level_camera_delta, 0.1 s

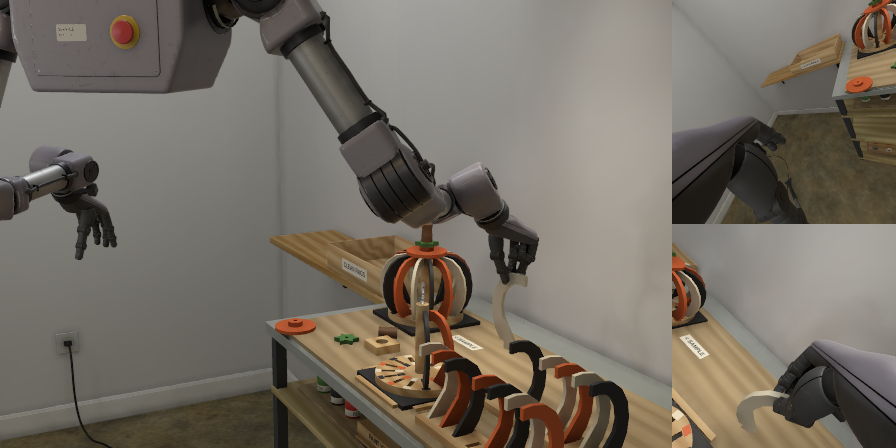R 332 448 1570, 4 100 4, 81 -6 59, 2, tips 14 39 124, 21 55 126, 5 56 125, -12 42 56, -28 40 51. L -526 438 1773, 0 100 0, -29 0 -96, 96, tips 15 12 123, 26 -105 124, 5 -106 125, -16 -106 122, -40 -102 103. Base. Camera 697, 0 21 98, 100 0 0

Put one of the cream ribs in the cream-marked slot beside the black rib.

R452496538501462501498t506535482i498480491m500483491r500499500l500500500 L500500500 B500500500
